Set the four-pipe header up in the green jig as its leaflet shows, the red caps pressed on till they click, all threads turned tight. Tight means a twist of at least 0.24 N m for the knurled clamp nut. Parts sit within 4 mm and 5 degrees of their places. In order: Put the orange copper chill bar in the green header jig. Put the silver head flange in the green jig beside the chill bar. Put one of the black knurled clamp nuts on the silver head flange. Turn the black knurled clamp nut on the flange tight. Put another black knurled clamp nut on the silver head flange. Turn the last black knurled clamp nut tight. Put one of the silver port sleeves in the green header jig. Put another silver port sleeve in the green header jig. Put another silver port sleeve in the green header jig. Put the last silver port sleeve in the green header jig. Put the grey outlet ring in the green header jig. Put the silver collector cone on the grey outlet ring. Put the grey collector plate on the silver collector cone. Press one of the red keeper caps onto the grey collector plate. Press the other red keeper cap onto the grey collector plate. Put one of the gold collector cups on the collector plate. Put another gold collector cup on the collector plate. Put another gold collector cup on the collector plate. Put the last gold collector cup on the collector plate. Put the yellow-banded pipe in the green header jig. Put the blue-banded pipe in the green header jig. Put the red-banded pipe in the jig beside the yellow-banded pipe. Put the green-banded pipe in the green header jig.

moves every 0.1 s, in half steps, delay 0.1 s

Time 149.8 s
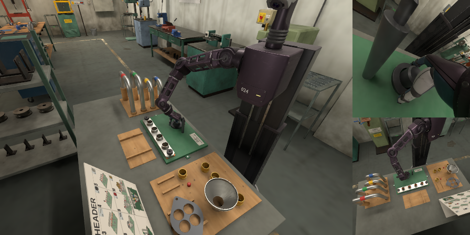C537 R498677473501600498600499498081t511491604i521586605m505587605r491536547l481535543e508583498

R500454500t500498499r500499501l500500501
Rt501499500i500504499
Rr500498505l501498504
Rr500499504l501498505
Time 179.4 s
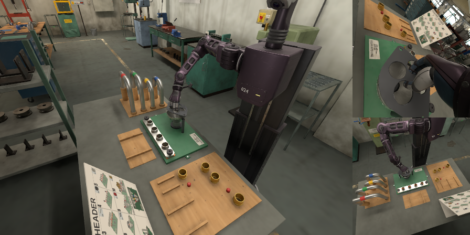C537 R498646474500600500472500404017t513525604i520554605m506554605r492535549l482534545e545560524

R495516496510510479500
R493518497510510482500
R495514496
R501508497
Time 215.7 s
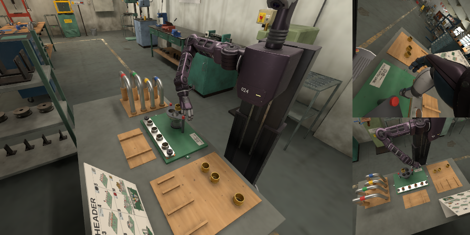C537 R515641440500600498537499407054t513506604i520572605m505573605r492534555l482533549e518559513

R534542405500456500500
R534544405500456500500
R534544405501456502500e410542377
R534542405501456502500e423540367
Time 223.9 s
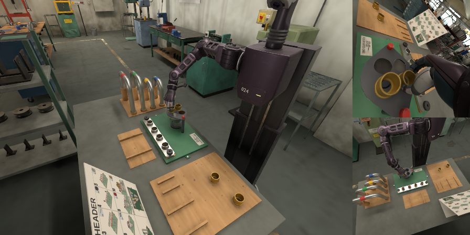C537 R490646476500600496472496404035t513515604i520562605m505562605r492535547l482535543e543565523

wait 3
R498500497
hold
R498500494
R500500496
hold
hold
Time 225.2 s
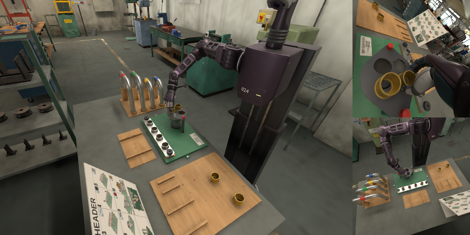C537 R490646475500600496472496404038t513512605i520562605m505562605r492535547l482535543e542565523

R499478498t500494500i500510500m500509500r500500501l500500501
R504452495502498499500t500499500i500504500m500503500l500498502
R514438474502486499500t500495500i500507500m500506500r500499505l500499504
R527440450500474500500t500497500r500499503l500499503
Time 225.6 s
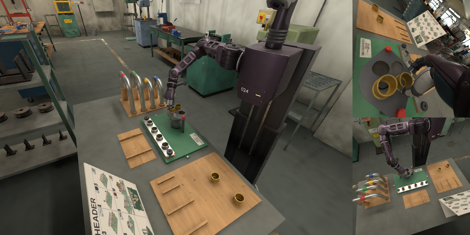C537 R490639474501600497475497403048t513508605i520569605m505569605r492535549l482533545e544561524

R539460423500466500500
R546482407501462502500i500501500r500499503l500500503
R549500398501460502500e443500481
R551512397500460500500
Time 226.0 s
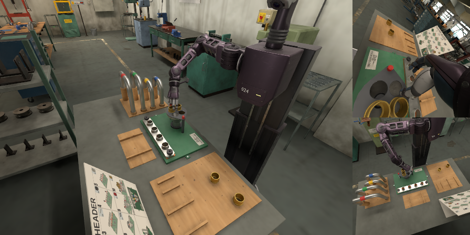C537 R499634458500600498499498400055t513506605i520573605m505572605r492533553l482533548e537558522

R551520397500460500500r500500502l501500502
R550526400500460500500
R548528401500460500500
R551532401500460500500
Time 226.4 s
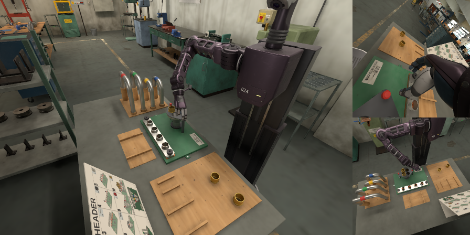C537 R508639439501600498526498403055t513505605i520573605m505572605r492533555l482533550e519560513

R550534402500460500500
R550536402500460500500
R550536402501460502500
R552538403501460502500
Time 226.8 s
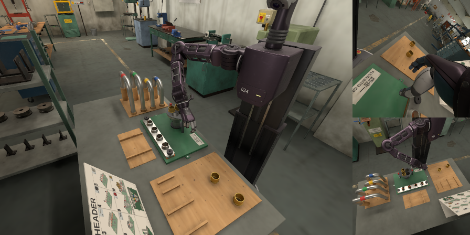C537 R518646420501600499551499414055t513505605i520573605m505572605r492533555l482533550e499565493

R551538404501460502500
R551538404500460500500
R551538404500460500500
R549538405498462501500
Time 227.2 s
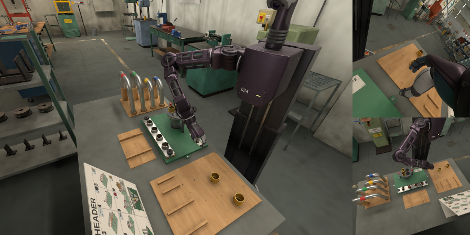C537 R527654401501600500572499431055t513505605i520573605m505572605r492533555l482533550e488574467

R549536405498462501500e492536363
R551536404499460503500
R551536404501460502500
R549538405501460502500
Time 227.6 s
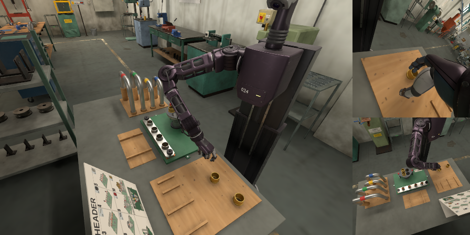C537 R537661383500600501588500453055t513505605i520573605m505572605r492533555l482533550e489582440

R545534415500464500500
R539530428498470501500
R524518456498482501500
R510508482
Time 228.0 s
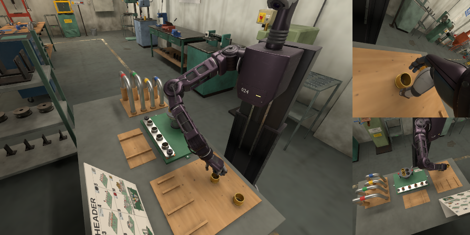C537 R544667369500600501596500472055t513505605i520573605m505572605r492533555l482533550e496589423

hold
hold
R503498501500500500500
R503508501
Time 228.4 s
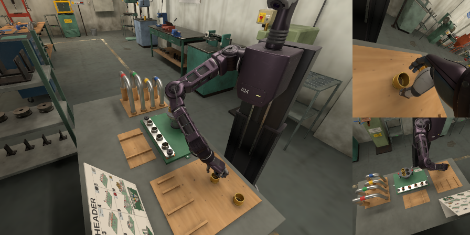C537 R544667369500600500596500472055t513505605i520573605m505572605r492533555l482533550e496590423

R504526502
R505536504499500498500t500504500i500495500m500495500e512520500
R504532502
R503522501t500505500
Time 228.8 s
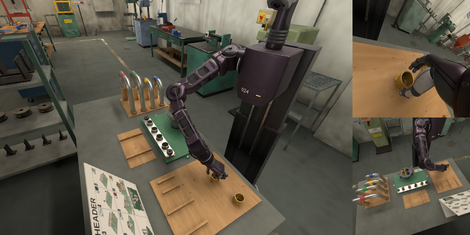C537 R544673369501600500596499472049t513508605i520569605m505569605r492533555l482533550e498593423

R503514501t500504500i500495500m500495500
Rt500504500i500495500m500495500
Rt500504500i500495500
R502500499t500504500i500495500m501501500
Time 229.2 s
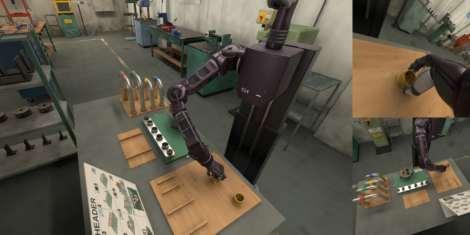C537 R545675369501600500596499472039t513513605i520564605m505564605r492533555l482533550e499594423

Rt500504500i500495500
Rt500502500i500499500m500499500
Rt500507499i500497499m500495499r500501499l500500499
Rt500511498i499495499m500493499r500500498l500500498
Rt500512498i499494499r500500497
Rt501512498i499492499m500493499l501500498
Rt501508499i500494499m500495499r500500498l501500498
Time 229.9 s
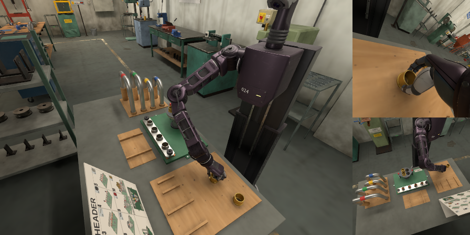C537 R544675369501600500596499472036t513515604i520562605m506563605r492533552l482533548e499594423

R502490499r500500498
R502474499r500500498l500500498
R496450509499508503500i499495499r499500498l500500498
R489432528499520503500
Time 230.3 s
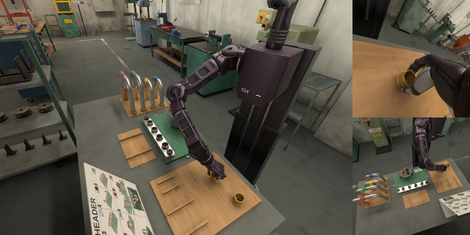C537 R544670370500600500596500471036t513514605i520562605m506563605r492533550l483533546e497591424

R477420550499530503500
R467420568499536503500t501511498i499494499r500501498l500501498e450422586
R459422581498540504500t501512498m499495499
R455430585499540503500t501513498i499493499m499494499
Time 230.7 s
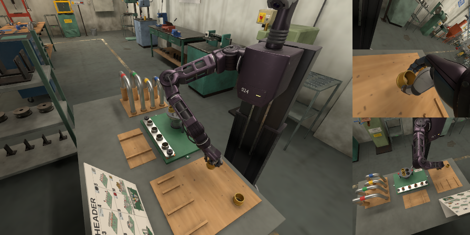C537 R538655382497600499586502450036t513514604i520562605m505563605r492534548l482534544e487577440

R452436589499538503500r500501499l500501499
R450442589499538503500
R447446592499538503500r500501500
R446450594499538503500
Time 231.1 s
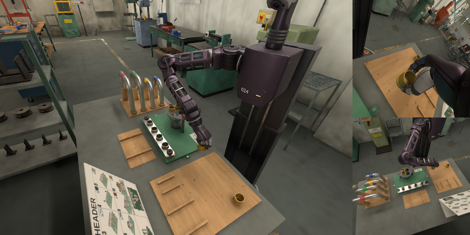C537 R527643399495600498570502429035t513514605i520562605m505562606r492535547l482535543e488568468

R446452594499536503500
R444456592499534503500r500501499
R444460595499534503500
R444464599499536503500
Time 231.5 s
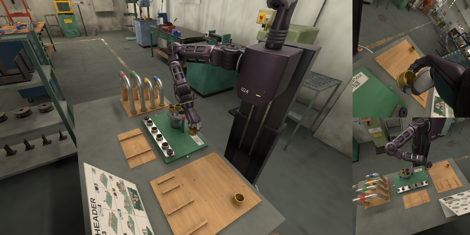C537 R516634418493600498551502414035t513514605i520562605m505562606r492536547l482535543e501562497

R451472602499538503500
R459482604500540504500e627496600
R469490605500540504500
R482500599499540503500
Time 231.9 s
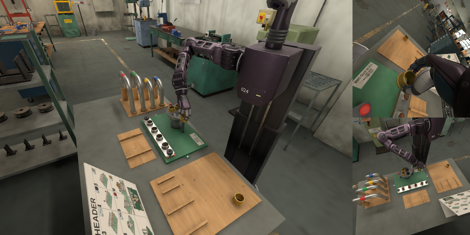C537 R507630438490600499527502404035t513514605i520562605m505562606r492536547l482535543e525561517

R493508594499542503500
R500514590500544504500e612494535
R504520585500542504500e604494526
R506526581499542503500e597496519
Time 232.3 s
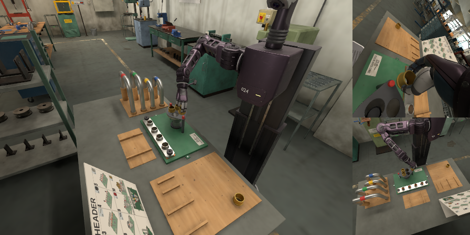C537 R506633457488599501498501400035t513514605i520562605m505562606r492536547l482535543e547559525

R505534575499540503500e580500511
R501544568499538503500e563510505
R500540549499528503500
R499522524501516502500
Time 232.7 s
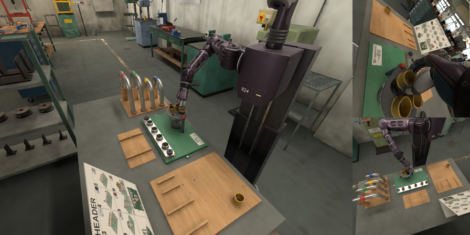C537 R507640470487599503474500403035t513514605i520562605m505562606r492536547l482535543e560561526

Rt500513498m501494498
hold
hold
hold
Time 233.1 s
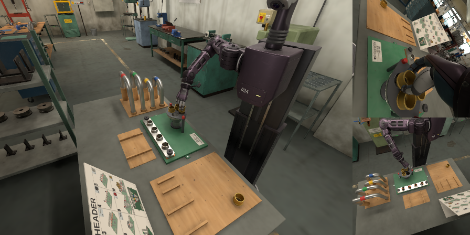C537 R507641472487599504472500404035t513514605i520562605m506562605r492536547l482535543e560561526

R500506493497498502500
R498512489493498504500
R496512490
R498508494
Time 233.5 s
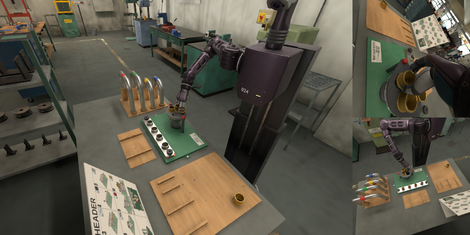C537 R506643471485599501473497404035t513514605i520562605m506562605r492536547l482535543e561563526

R504506495500500496500
R504506495497500492500
R500506496496500486500
R494506499495500482500
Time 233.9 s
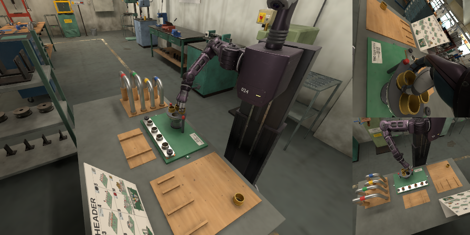C537 R507644470490599499472497404035t512514605i520561605m506562605r492536547l482535543e559564526

R492508498495500484500
R493510497498500489500
hold
hold
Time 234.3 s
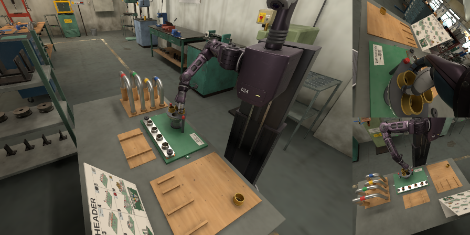C537 R506646471498600497472497404035t512514605i520561605m506562605r492536547l482535543e556565526

hold
R499502498t501510499i499496499m500496499
R499504498499500498500t500503500i500499500m500499500
Rt500499500i500501500m500501500
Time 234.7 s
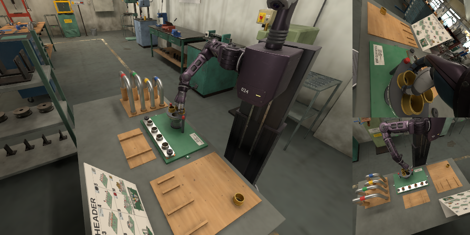C537 R506646471498600497472497404036t512513605i520561605m506562605r492536547l482535543e556566526

R501500497t500497500i500503500m500503500
R501478497t500495500i500505500m500505500
R501452494t500499500m500503500r500500501l500500501
R505434473501492502500t500494500i500509500m500508500l500500502
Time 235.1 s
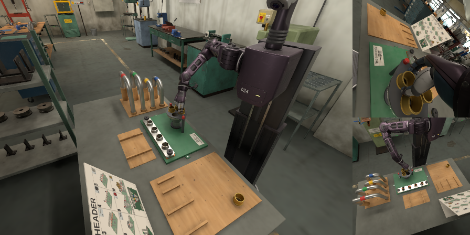C537 R506642470498600497472496404044t512509605i520566605m506566605r492536547l482535543e557563526

R509434447501482502500t500496500r500498505l500499503
R508446415500474500500r500499503l501498504e445478495
R505466395502470499500r500499506l500499503e413496486
R502486383502470499500
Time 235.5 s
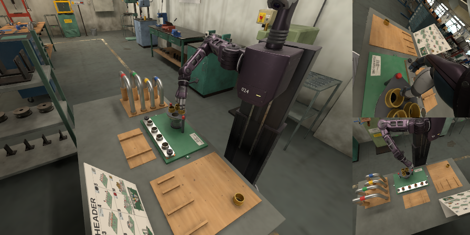C537 R508632457498600497487497401055t512505605i520573605m506572605r492534551l482533547e548559525

R502498380500468500500r500499504l500500501
R505508381500468500500l501499503
R508516381500470500500
R515520382500470500500l500500501
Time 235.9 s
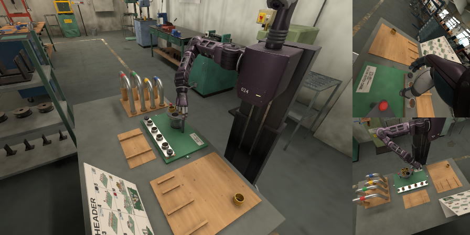C537 R508633434499600498508498400055t512505605i520573605m506572605r492533555l482533550e522560515

R521524383500472500500
R530526386500472500500
R538528388500474500500t500501500l500500501
R547530395500476500500
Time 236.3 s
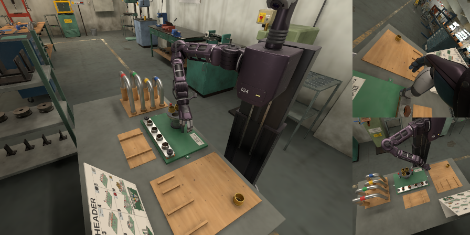C537 R513638412500600498527499404055t512505605i520573605m506572605r492533555l482533550e498563492

R552532399500478500500
R560532400500478500500
R563534406500480500500
R568534410500482500500
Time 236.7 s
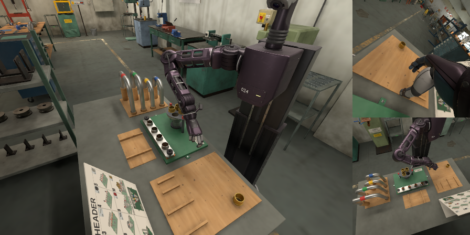C537 R524644393500600499541499409055t512506605i520573605m506572605r492533555l482533550e488571468

R569534411500482500500
R572534412498482501500
R571536415498482501500
R574538415498484501500
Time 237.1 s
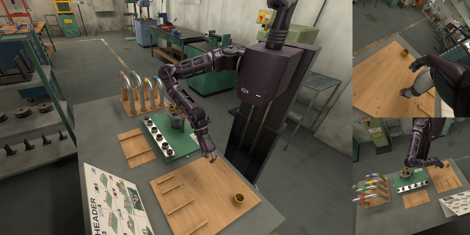C537 R538651376500600499552499414055t512506605i520573605m506572605r492533555l482533550e489582445

R574538415500484500500
R575538417500484500500e540532387
R574538415500484500500
R573538416500484500500
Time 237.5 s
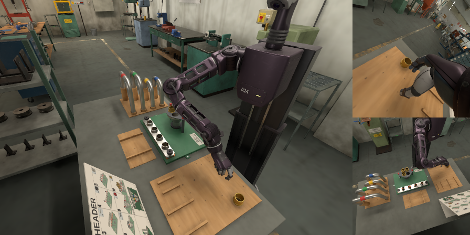C537 R552659359501600500561499420055t512506605i520573605m506572605r492533555l482533550e496589423

R571538417500484500500
R562536423498486501500
R552532432498488501500
R530520457498492501500
